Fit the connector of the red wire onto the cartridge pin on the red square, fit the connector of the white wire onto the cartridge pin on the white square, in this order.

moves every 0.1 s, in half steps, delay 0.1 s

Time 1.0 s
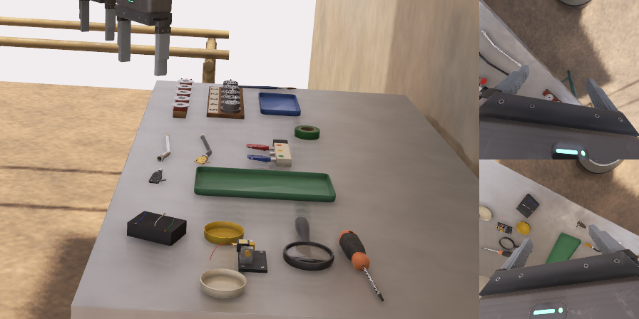C519 R465576591500600500438500578110e431488542 L424585712500600500438500578110e364507724

hold
R500504500 L500504500
R500514500e500514500 L500514500e500514500
R500530500e500530500 L500530500e500530500
R500544500e500544500 L500544500e499544502
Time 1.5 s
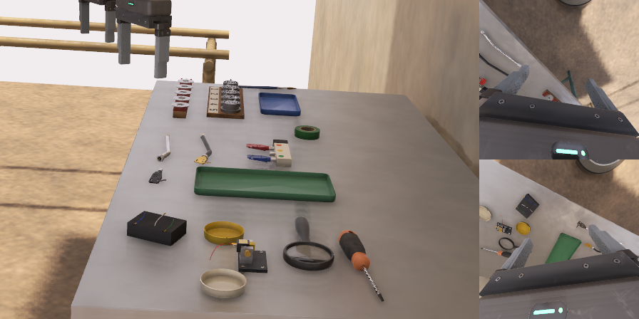C519 R465578591500600500438500578110e431489542 L424587712500600500438500578110e364508724

R500554500e503550500 L500554500e500550503
R500554500e503550500 L500554500e500552503
R500548500e500546500 L499548502e500548500
R499544502e500546500 L500544500e500546500
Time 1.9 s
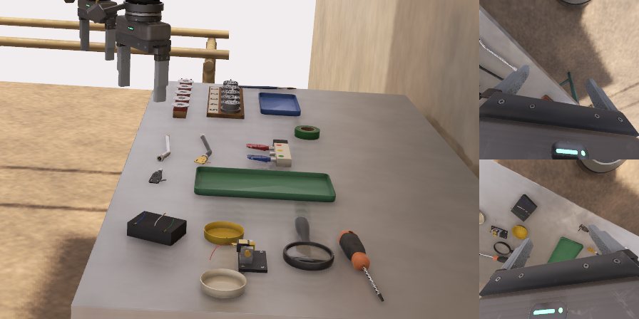C519 R465589591500600500438500578110e431499542 L424598712500600500438500578110e365518724

R497542500e500546500 L498544499e500544500
R498544499e500546500 L498544499e500544500
R500544500e500546500 L499544502e500544500
R500544500e500544500 L500544500e500544500
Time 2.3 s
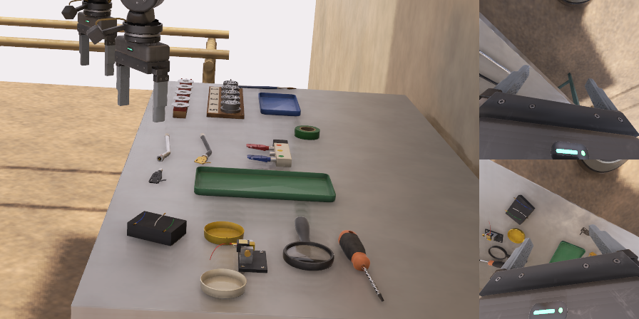C519 R465598591500600500438500578110e431508542 L424607712500600500438500578110e365527724

R500542500e500542500 L500542500e500542500
R500538500e497540500 L500538500e500540500
R499528502e494536501 L500528500e498534496
R499514502 L500514500
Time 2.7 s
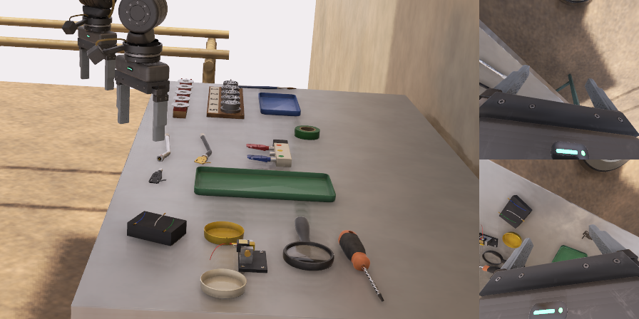C519 R465606591500600500438500578110e431517542 L424616712500600500438500578110e365536724

hold
hold
R498502499 L497504500
hold
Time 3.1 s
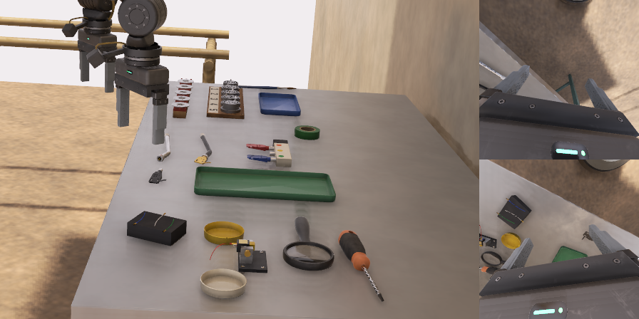C519 R465607591500600500438500578110e431519542 L424616712500600500438500578110e364538724

hold
R506502492500494500460
R514502483500484500460
R529506466500470500460
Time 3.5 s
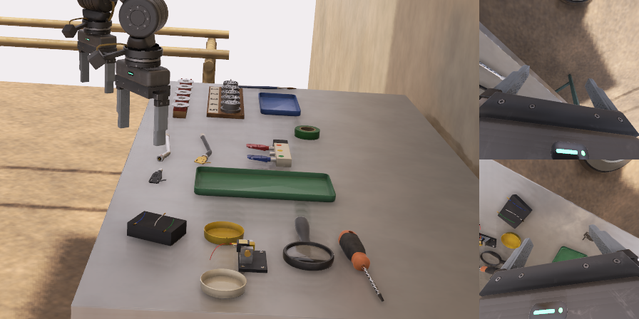C519 R466608590500600500436500576110e431519542 L424617712500600500438500578110e364539724

R539510452500454500460
R547512440500436500460
R549512437500426500460
R548512436498420499460
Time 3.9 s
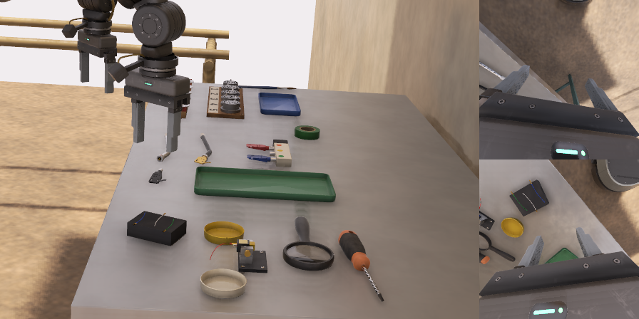C519 R474610580500600500413499549057e430521539 L424617712500600500438500578110e364539724

R547510437498418499464
R544510441500418497500
R543510440500416497500
R540510440500418500500
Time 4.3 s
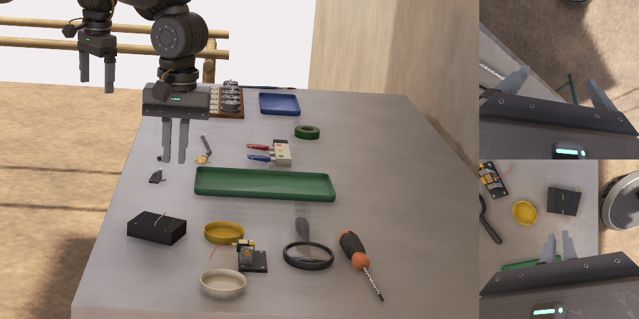C519 R484612567500600500400500494014e431522539 L424617712500600500438500578110e364539724

R541510438498418499500
R544510438498416499500
R544510438498416499500
R545512436500418500500
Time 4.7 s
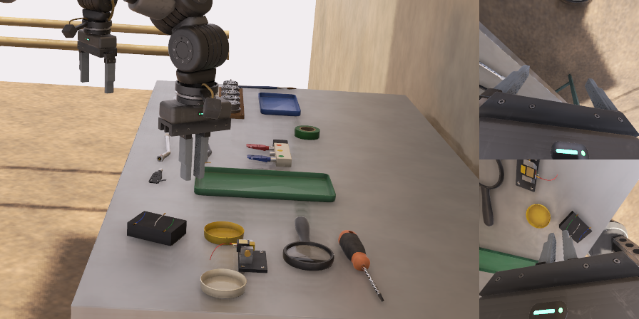C519 R492614555500600500420500440014e433522542 L424617712500600500438500578110e364539724

R547518433501416498500
R550528433501418498500
R551540435500420497500
R539558452498430499500
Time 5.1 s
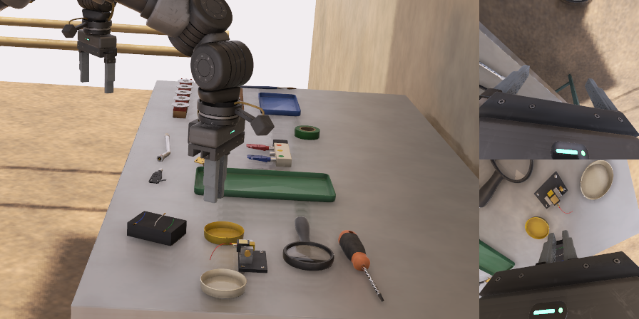C519 R502619541499600500467500406014e438526547 L424617712500600500438500578110e364539724

R526566474498444499500
R513556489500464500500
R507536497501484498500
R502516501
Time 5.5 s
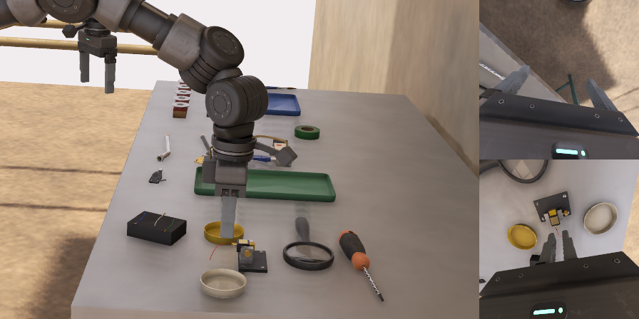C519 R507630536499600500501500400014e444535549 L424617712500600500438500578110e364539724

R499506502
hold
hold
hold
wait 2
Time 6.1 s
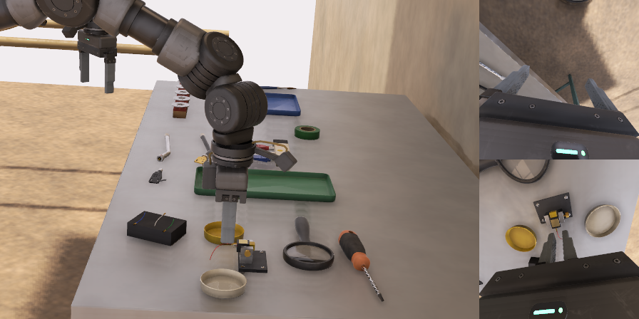C519 R507632536500600500501500400014e445536549 L424617712500600500438500578110e364539724

R498506503
R498512506500498500500
R498514506
R499510502
hold
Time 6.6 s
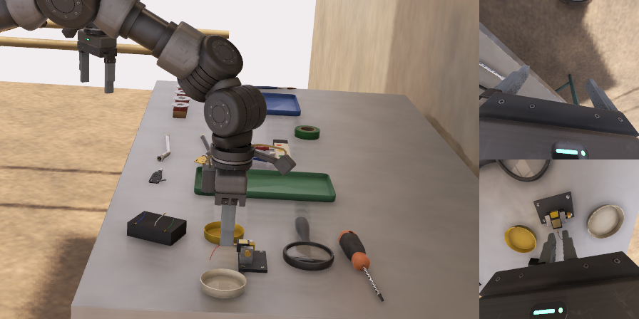C519 R507634537500600500502500400014e445537549 L424617712500600500438500578110e364539724

hold
hold
hold
R500500503500500500486
hold
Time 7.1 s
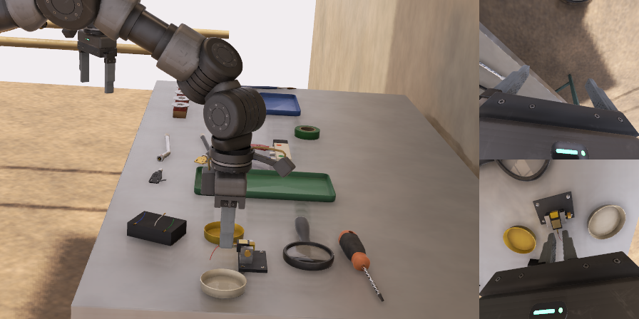C519 R507634537500600500502500400014e445537549 L424617712500600500438500578110e364539724

hold
hold
hold
hold
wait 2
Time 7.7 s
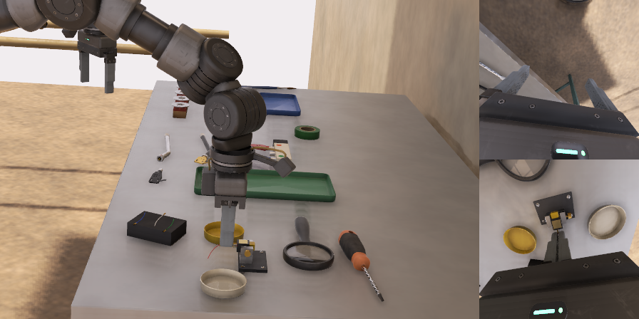C519 R507634537500600500502500400001e445537549 L424617712500600500438500578110e364539724

hold
hold
R499498502
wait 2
R496498502
R493498503
R488498504
R484498501
R484498501
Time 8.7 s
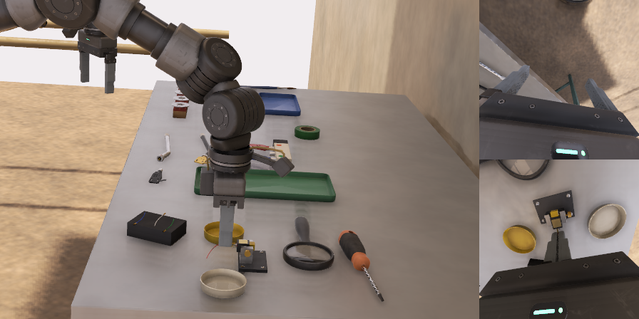C519 R506634537500600500501500400001e445537548 L424617712500600500438500578110e364539724

R490498500
R495500497
R499500494
R502500494
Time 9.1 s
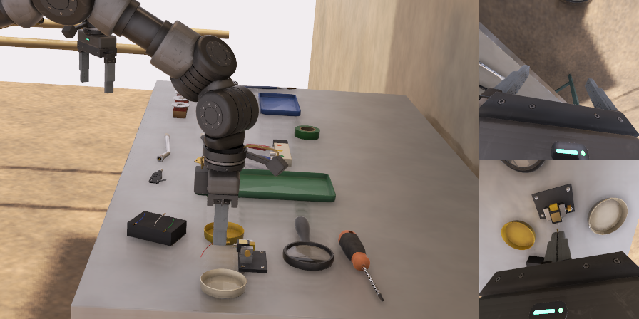C519 R504634537500600500502500400001e443535547 L424617712500600500438500578110e364539724

hold
R501500498
hold
hold
hold
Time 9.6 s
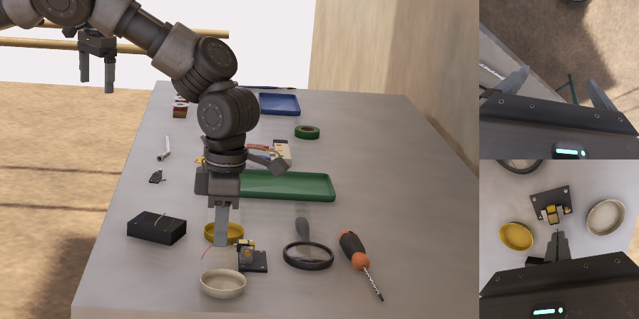C519 R505634536500600500502500400001e444536547 L424617712500600500438500578110e364539724

hold
R502498501
R504498501
R504500501
R506500499
R507500500
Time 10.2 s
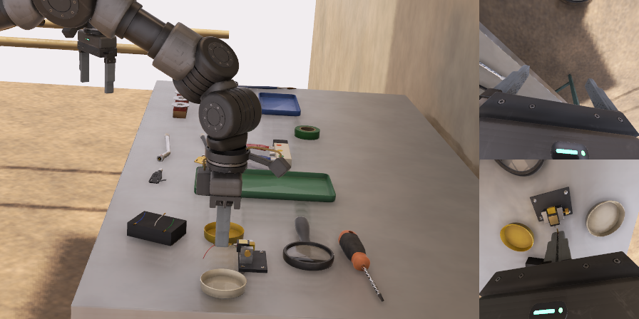C519 R505634536500600500502500400001e444536547 L424617712500600500438500578110e364539724

R509498501
R509498501
R509498501
R509498501
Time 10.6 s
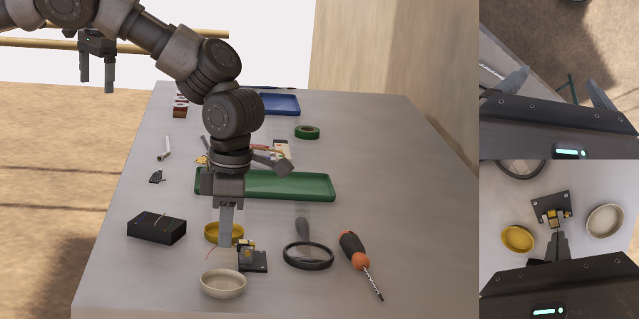C519 R507634536500600500501500400001e445537548 L424617712500600500438500578110e364539724

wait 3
R502498501
hold
hold
R502498501500500497513
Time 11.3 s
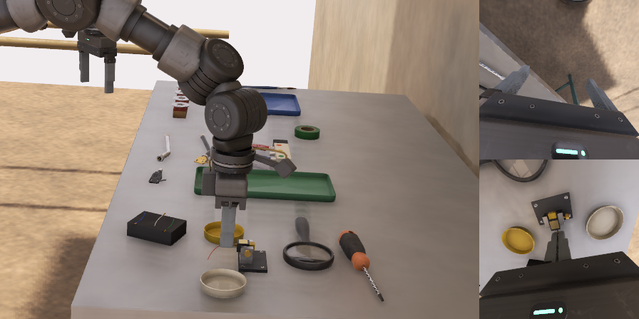C519 R507634536499600500502500400001e445538549 L424617712500600500438500578110e364539724

hold
hold
R499500502
hold
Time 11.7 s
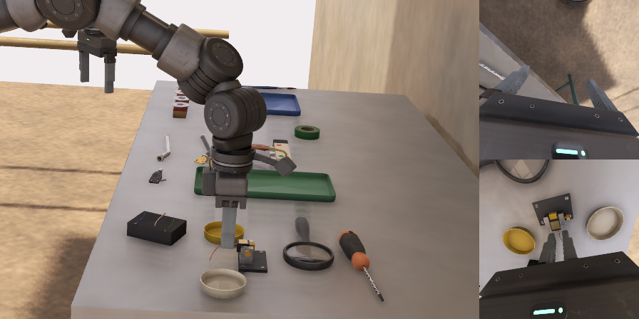C519 R508634536501600500502500400014e445538549 L424617712500600500438500578110e364539724

hold
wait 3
R500500497
hold
hold
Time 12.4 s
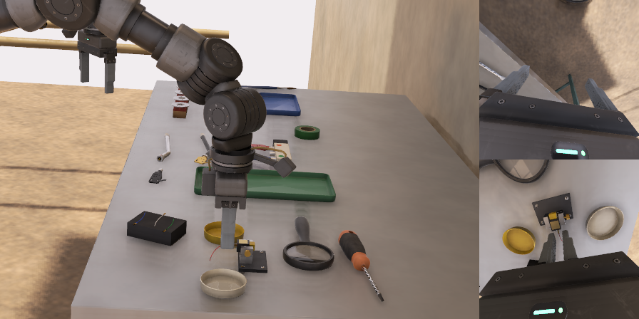C519 R507634536501600500501500400014e445537548 L424617712500600500438500578110e364539724

hold
R499488502
R496476502500496500500
R484462513500482500500
R469456527499466502500
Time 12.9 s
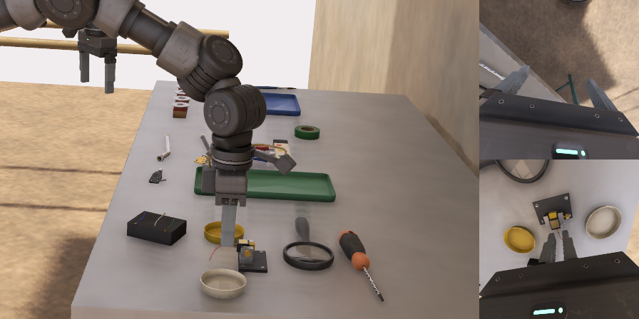C519 R507632536501600500502500400014e444536548 L424617712500600500438500578110e364539724

R450464546500446500500
R436478560500430500500
R429492562502422501500
R432496562499422502500
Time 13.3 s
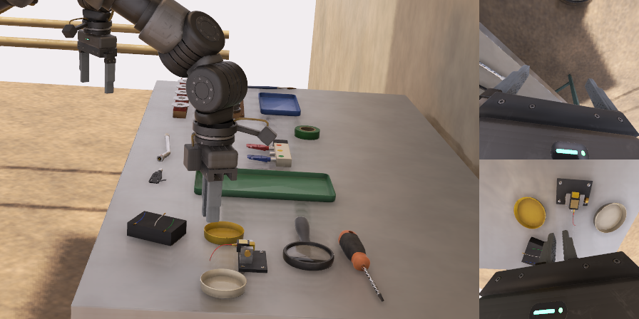C519 R498626544501600500537500407014e438524549 L424617712500600500438500578110e364539724

R432502565499422502500
R434508566502424501500e477474498
R442522557502434501500e487498481
R457534540502450501500e502510487
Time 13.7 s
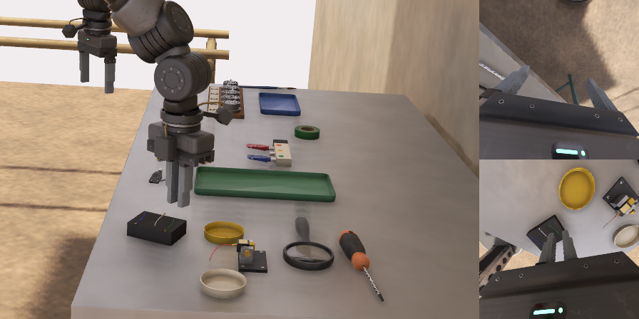C519 R484626557501600500580499440014e432515552 L424617712500600500438500578110e364539724

R477536523499470502500e512512501 L501498498
R492530511500486500500e513514502
R499516502
hold
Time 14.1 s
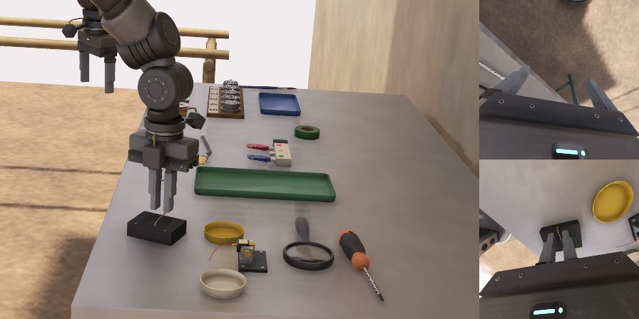C519 R479632563500600500593499462014e434517551 L424617712500600500438500578110e364539724

R498500499
hold
hold
hold
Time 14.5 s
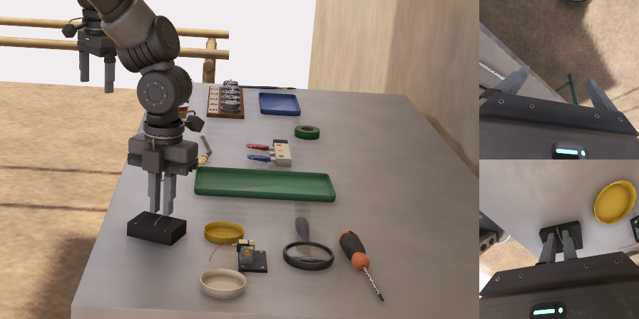C519 R478633563501600500593499462014e434517550 L424617712500600500438500578110e364539724

R500498500
hold
R502498501
R502498501
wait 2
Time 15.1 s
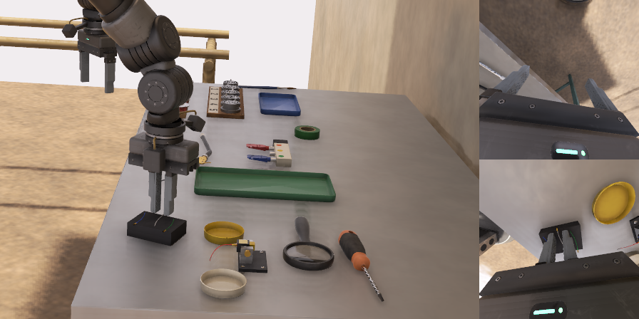C519 R479633563501600500593499462014e434517551 L424617712500600500438500578110e364539724

R498504499
R497510498
R496512499
R498508499
R500504500
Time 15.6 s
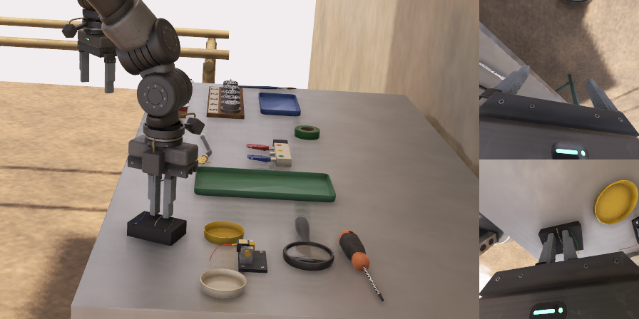C519 R478635563501600500593499462014e434518550 L424617712500600500438500578110e364539724

R500502500
R499502502
hold
hold
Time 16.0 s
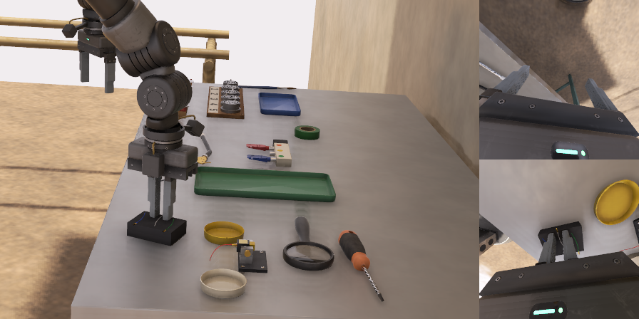C519 R478635563501600500593499462014e435519550 L424617712500600500438500578110e364539724

hold
hold
hold
hold
R500502500
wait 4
R500500500500500500486
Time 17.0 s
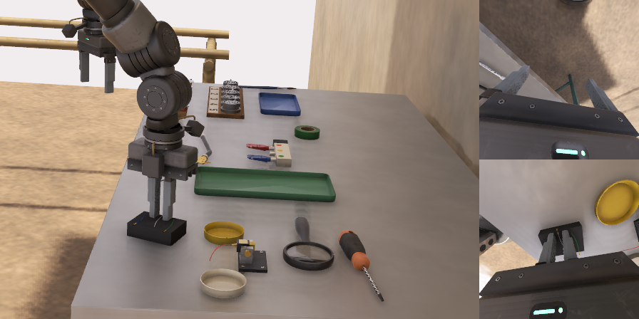C519 R478635563501600500593499462014e435519550 L424617712500600500438500578110e364539724

hold
hold
hold
hold
hold
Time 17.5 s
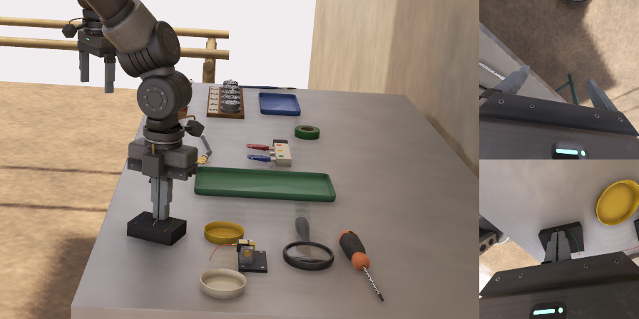C519 R478635563500600500593500462001e435519550 L424617712500600500438500578110e364539724

R500490500
R501476498498504499500
R509460487494520491500
R521452473491540481500e473480483
R537464455484558474500e484494481
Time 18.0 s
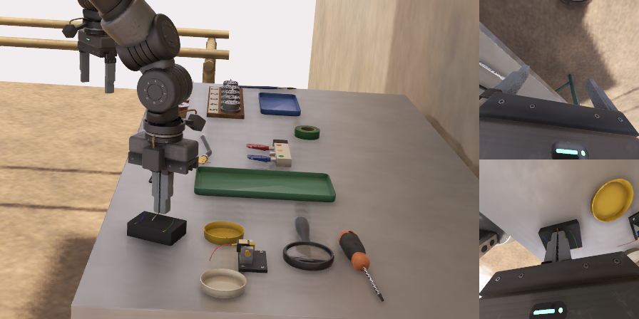C519 R479631562503600498590497457001e433516550 L424617712500600500438500578110e364539724

R549482441478570472500e506506502
R556496439470574474500e531514536
R556500442466576476500e549530549
R558502443462576481500e563546567
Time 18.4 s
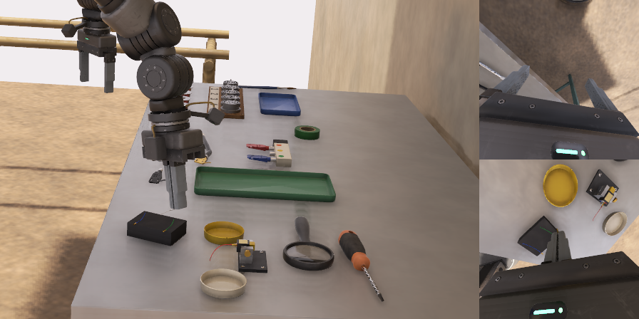C519 R488626551516597480560474424001e433516550 L424616711500600500438500578110e364539724

R558508443463574486500e575568578
R556522449465564490500e577586582
R549536459472552495500
R532538476482532497500
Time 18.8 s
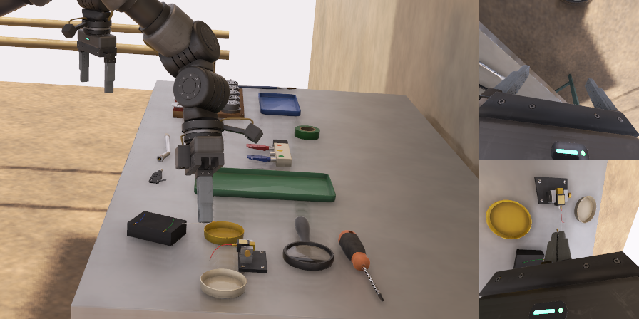C519 R500628540508586450514449415001e447529564 L424617712500600500438500578110e364539724

R516530492
R504514498498502499500
hold
hold
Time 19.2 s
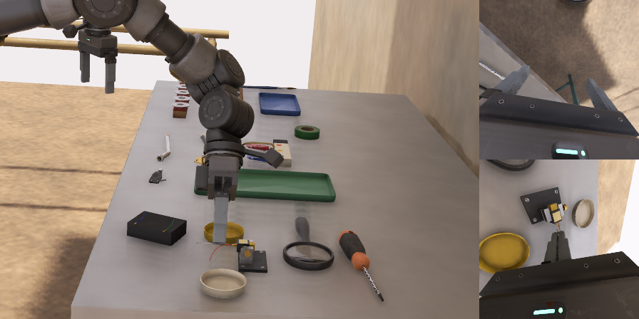C519 R504634537501582443501443418001e453540572 L424617712500600500438500578110e364539724

hold
hold
hold
hold
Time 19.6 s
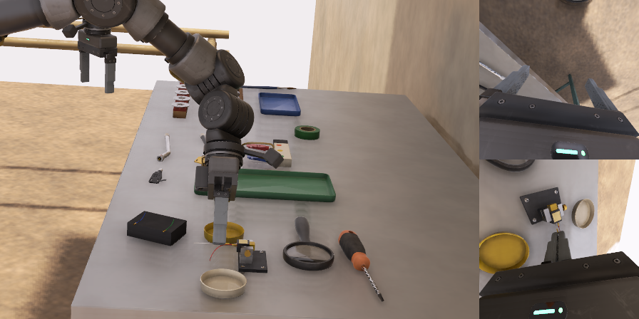C519 R504634536501582443501443418001e453540572 L424617712500600500438500578110e364539724

R502500501
R506500502
R509500501
hold
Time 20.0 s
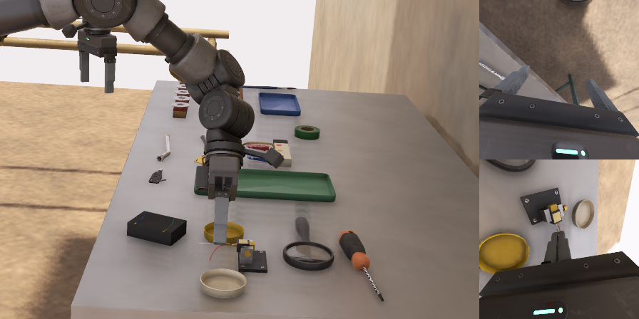C519 R505634537501582443501443418001e453540572 L424617712500600500438500578110e364539724

R504498501
R504498501
R506498502
hold
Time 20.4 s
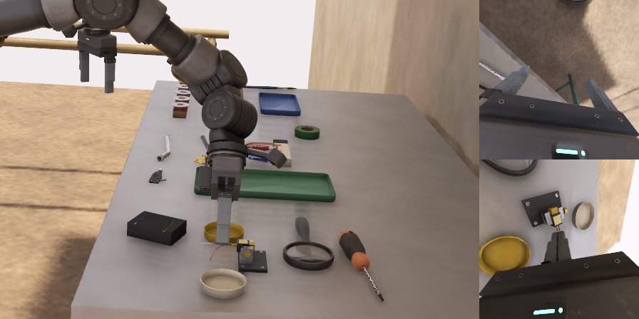C519 R506634536501582443501443418001e454541573 L424617712500600500438500578110e364539724

R504498501
R504498501
R506498502
R507500500
